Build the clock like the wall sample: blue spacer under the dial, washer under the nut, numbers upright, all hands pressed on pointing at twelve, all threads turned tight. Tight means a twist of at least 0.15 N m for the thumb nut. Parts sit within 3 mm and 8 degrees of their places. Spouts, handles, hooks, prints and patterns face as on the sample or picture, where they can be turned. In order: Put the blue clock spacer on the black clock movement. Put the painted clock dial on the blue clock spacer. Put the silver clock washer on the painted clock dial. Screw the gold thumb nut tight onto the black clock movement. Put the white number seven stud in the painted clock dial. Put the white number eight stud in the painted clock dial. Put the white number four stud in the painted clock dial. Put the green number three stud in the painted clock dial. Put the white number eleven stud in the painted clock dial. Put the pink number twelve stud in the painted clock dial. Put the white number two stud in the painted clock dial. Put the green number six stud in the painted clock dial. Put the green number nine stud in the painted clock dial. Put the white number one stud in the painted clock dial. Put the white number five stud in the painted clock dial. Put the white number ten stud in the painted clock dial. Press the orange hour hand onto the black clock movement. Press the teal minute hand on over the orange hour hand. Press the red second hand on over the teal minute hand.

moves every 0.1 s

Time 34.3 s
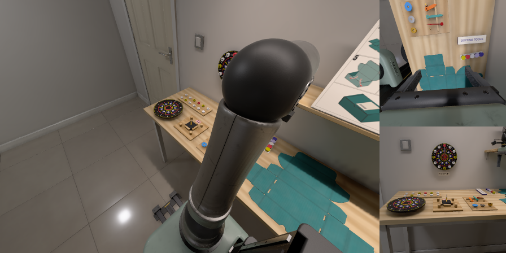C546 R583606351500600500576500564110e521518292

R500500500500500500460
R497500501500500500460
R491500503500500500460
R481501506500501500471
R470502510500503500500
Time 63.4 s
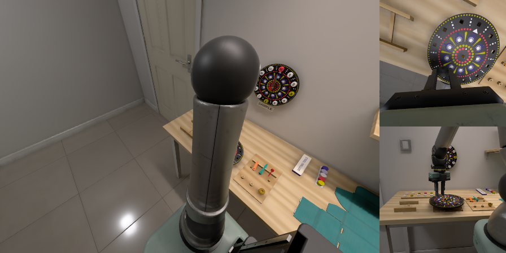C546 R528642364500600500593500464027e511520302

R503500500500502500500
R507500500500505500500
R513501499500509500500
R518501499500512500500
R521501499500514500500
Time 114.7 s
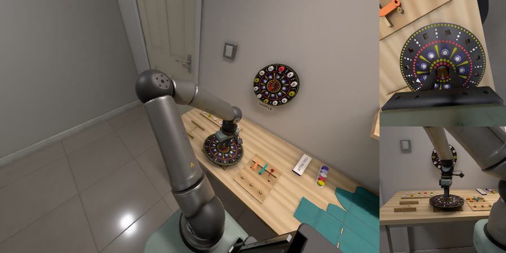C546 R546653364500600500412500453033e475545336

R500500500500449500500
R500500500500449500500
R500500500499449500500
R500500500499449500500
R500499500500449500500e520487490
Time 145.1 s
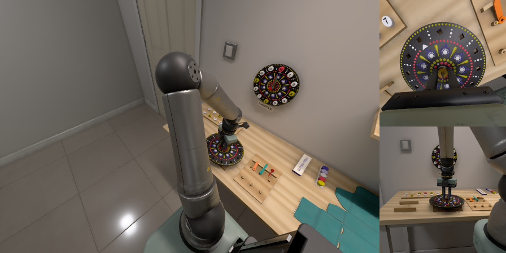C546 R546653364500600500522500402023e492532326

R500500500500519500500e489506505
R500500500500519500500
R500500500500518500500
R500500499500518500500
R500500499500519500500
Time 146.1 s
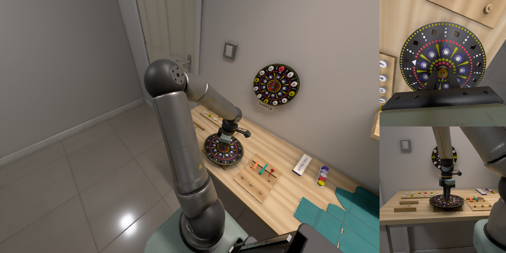C546 R546653364500600500458500409023e484537330

hold
hold
hold
hold
R500500499499493500500
R500500499499486500500
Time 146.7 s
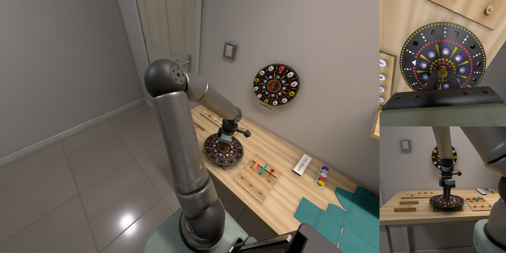C546 R546653364500600500463500407023e484537330

R500500500500483500500
R500500500500482500500
R500500500500482500500
R500500500500482500500e505496497
R500500499500482500500
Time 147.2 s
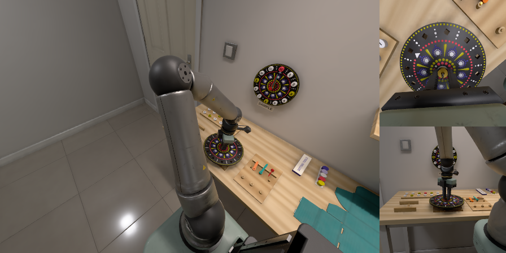C546 R546653364500600500495500400023e487535328

R500500499500482500500
R500500500500483500500
R500500500500483500500
R500500500500483500500
R500500499500483500500
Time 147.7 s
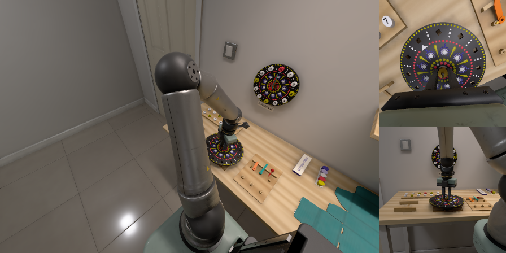C546 R546653364500600500528500404023e492532326

R500500499500483500500
R500500500500483500500
R500500500500483500500
R500500500500485500500
R500500500500491500500
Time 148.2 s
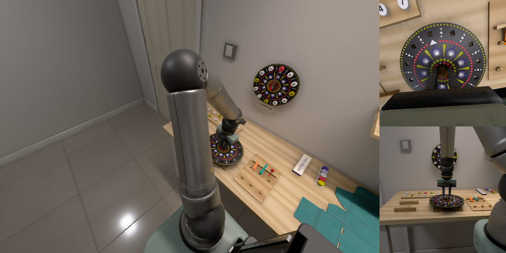C546 R546653364500600500555500417023e495530324

hold
hold
R500500499500508500500
R500500499500516500500
R500500500500518500500
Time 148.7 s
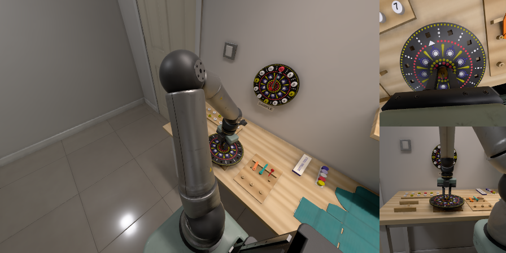C546 R546653364500600500543500410023e495531324

R500500500500519500500e490505506
R500500500500519500500
R500500500500518500500
R500500500500518500500
R500500500500519500500
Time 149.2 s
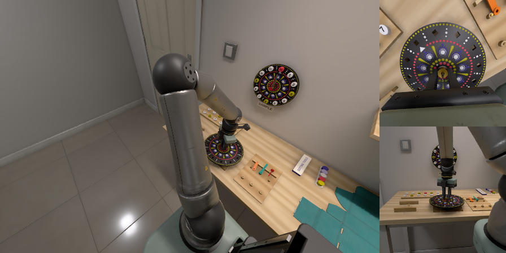C546 R546653364500600500509500400023e490533327

R500500500500519500500
R500500500500518500500
R500500500500518500500
R500500500500519500500
R500500500500519500500
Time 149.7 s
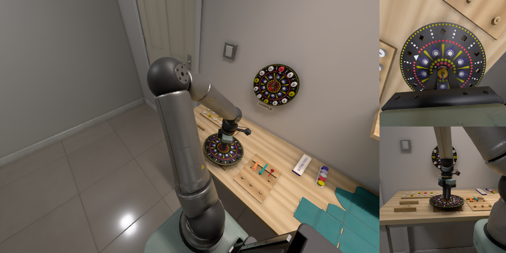C546 R546653364500600500473500404023e486536329

R500500500500517500500
R500500499500511500500
hold
hold
R500500500500506500500e494505503
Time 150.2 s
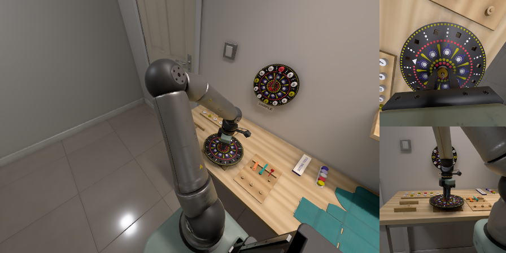C546 R546653364500600500461500408023e484537330

R500500500500512500500
R500500499500514500500
R500500499500513500500
R500500499500509500500
hold
